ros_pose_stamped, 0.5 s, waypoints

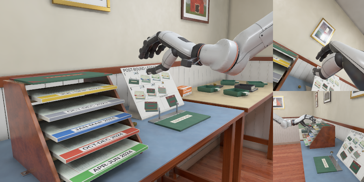R 808 310 311, 85 3 -52, 52 -3 85, 42, tips 21 35 176, 30 98 178, 6 98 178, -18 99 173, -39 102 155. Base. Camera 241 855 351, 74 -64 -18, -66 -75 -2
pose: {position: {x: 0.8084, y: 0.3098, z: 0.3113}, orientation: {x: 0.622, y: 0.611, z: 0.361, w: 0.332}}
gripper: {position: 0.0416}
thumb: {thumb_x: 0.0214, thumb_y: 0.0351, thumb_z: 0.1763}
index: {index_x: 0.0297, index_y: 0.0977, index_z: 0.1781}
middle: {middle_x: 0.0058, middle_y: 0.0983, middle_z: 0.1778}
ring: {ring_x: -0.0177, ring_y: 0.0990, ring_z: 0.1727}
little: {little_x: -0.0392, little_y: 0.1018, little_z: 0.1551}
base: {forward: 0.0000, left: 0.0000, turn_left: 0.000}

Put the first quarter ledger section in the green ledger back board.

pose: {position: {x: 0.7640, y: 0.4770, z: 0.2119}, orientation: {x: 0.562, y: 0.586, z: 0.434, w: 0.391}}
gripper: {position: 0.0415}
thumb: {thumb_x: 0.0215, thumb_y: 0.0349, thumb_z: 0.1763}
index: {index_x: 0.0297, index_y: 0.0979, index_z: 0.1782}
middle: {middle_x: 0.0058, middle_y: 0.0979, middle_z: 0.1777}
little: {little_x: -0.0391, little_y: 0.1017, little_z: 0.1550}
base: {forward: 0.0001, left: 0.0000, turn_left: 0.000}
